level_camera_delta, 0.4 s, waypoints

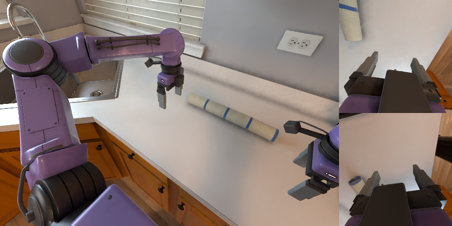R 344 399 154, 0 100 0, -60 0 -80, 94. L 5 382 459, 0 100 0, -61 0 -80, 94. Base. Camera 509, 0 71 70, 100 0 0

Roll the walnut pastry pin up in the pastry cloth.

done
